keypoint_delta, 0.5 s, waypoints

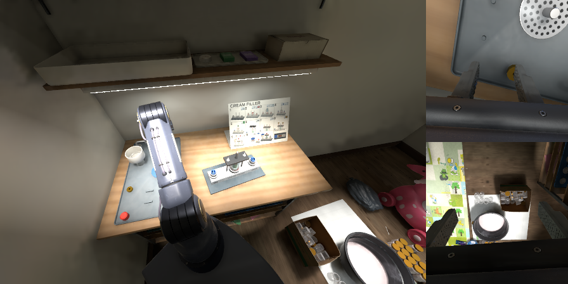R 494 406 -55, 0 100 0, -32 0 95, 110. L -302 674 655, 0 100 0, -92 0 -39, 47. Base. Head 43 47. Camera 748, 0 73 68, 100 0 0

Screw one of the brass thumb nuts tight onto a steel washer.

R500500499501501501501500501 L456527514501499496498499503 B500500500
